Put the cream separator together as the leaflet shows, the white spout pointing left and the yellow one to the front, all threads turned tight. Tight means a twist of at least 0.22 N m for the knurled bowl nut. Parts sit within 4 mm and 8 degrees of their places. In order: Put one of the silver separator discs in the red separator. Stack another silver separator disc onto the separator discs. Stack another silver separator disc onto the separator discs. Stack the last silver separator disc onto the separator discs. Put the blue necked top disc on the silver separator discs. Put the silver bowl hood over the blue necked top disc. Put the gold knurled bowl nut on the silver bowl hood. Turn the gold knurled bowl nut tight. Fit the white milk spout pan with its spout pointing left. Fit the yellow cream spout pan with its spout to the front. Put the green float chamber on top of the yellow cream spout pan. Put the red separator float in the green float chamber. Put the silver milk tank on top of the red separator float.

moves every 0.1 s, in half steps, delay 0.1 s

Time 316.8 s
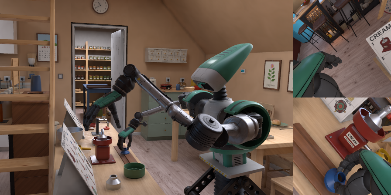C507 R472635682500600500418500443020t516530624i523566625m506565625r490540563l479539557e568556698 L461556503500600500597500526096t515512623i521394624m504394625r487393622l472396602e547552469

R500476500i500495499l500500498
R498450497t500509498r500500497l500500498
R490422490m500495499l500500498
R480402485i499495499r500501497l500501498e503500500
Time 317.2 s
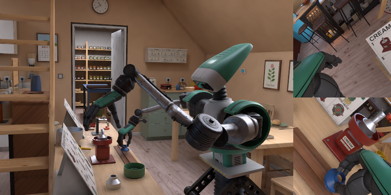C507 R471628682500600500418500443020t515530624i524565625m506565624r490540560l479539554e569556698 L461556503500600500597500526096t515512623i521394624m504394625r487393622l472396602e547552469

R470392478
R459390471
R452396464r499501499l500501498
R445400459
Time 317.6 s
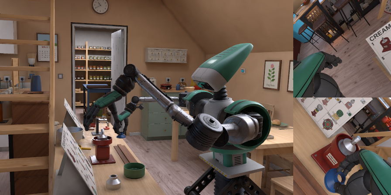C507 R464605677500600500418500443020t515530624i523565625m506565625r490541558l479540552e567555698 L461556503500600500597500526096t515512623i521394624m504394625r487393622l472396602e547552469

R437410453
R431422448r500501499
R424448445498500501500
R425474447
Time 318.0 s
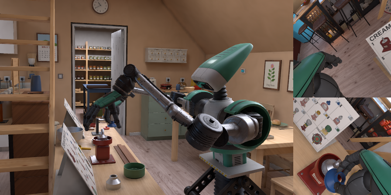C507 R450587667500600500418500443020t515530624i523565625m506565625r490542556l478541551e552555695 L461556503500600500597500526096t515512623i521394624m504394625r487393622l472396602e547552469

R441500457500500500500
R461516470
R480514485
hold
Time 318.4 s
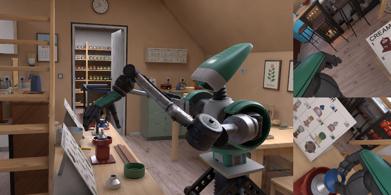C507 R438587659501600500418501443020t515530624i523565625m506565625r490542556l478541551e538555689 L461556503500600500597500526096t515512623i521394624m504394625r487393622l472396602e547552469

hold
R501500502
hold
hold
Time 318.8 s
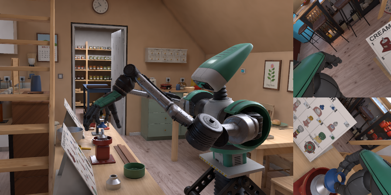C507 R438587659500600500418500443020t515530624i523565625m506565625r490542556l478541551e537555689 L461556503500600500597500526096t515512623i521394624m504394625r487393622l472396602e547552469

hold
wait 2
R504514502
R507530505
R504538505
